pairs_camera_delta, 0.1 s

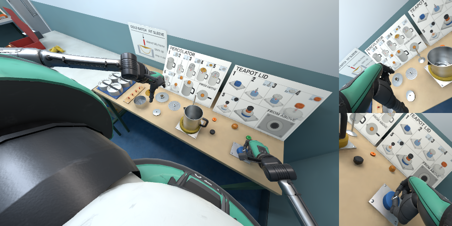R 392 197 594, 4 47 88, 36 -83 43, 0, tips 18 36 106, 19 53 108, 7 44 68, -10 42 60, -21 40 54. L -56 -102 560, 1 56 83, -52 71 -48, 70, tips 15 12 123, 15 -103 125, 6 -44 74, -10 -40 66, -21 -39 60. Base. Head 31 54. Camera 1432, -1 -57 -82

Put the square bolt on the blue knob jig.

R: position x=+0 y=+0 z=+0 rotation rx=-0.4 ry=-0.1 rz=+0.1 grip=+1 thumb thumb_x=+0 thumb_y=-3 thumb_z=+0 index index_x=+0 index_y=+1 index_z=+0 middle middle_x=+0 middle_y=+0 middle_z=+0 ring ring_x=+0 ring_y=+0 ring_z=+0 little little_x=+1 little_y=+0 little_z=+0 | L: position x=+0 y=+0 z=+0 grip=-1 thumb thumb_x=+0 thumb_y=+0 thumb_z=+0 index index_x=+0 index_y=-3 index_z=-1 middle middle_x=+0 middle_y=+0 middle_z=+0 ring ring_x=+0 ring_y=+0 ring_z=+0 little little_x=+0 little_y=+0 little_z=+0
